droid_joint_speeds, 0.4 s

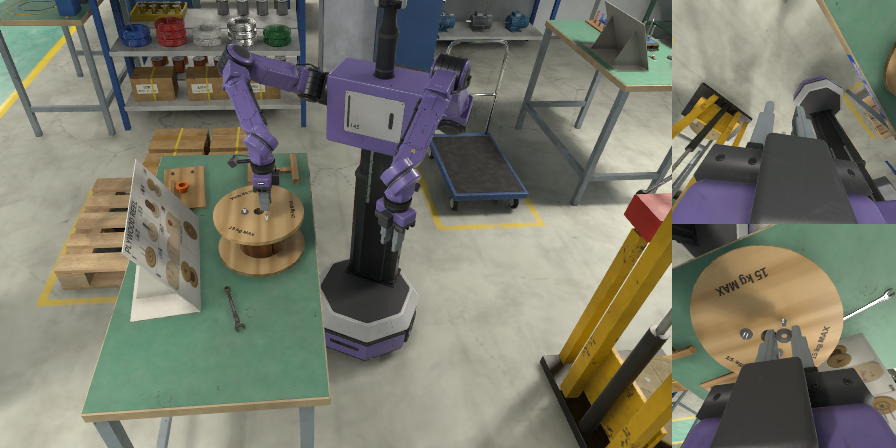R joints 125 38 51 98 -39 -86 -39, 521 -190 1071, 0 0 -100, 93 36 0, 23. L joints 144 -2 4 82 19 -72 -2, 573 213 1114, 0 0 -100, -44 -90 0, 28. Torso joints 827. Base. Camera 1500 407 1981, -71 -27 -66, -38 92 3

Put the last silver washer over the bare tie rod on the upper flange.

[-0.11, -0.01, -0.05, 0.02, -0.15, 0.16, -0.03, 0.79, 0.00, 0.00, 0.00, 0.00, 0.00, 0.00, 0.00, 0.70, 0.000, 0.000, 0.000, 0.000]
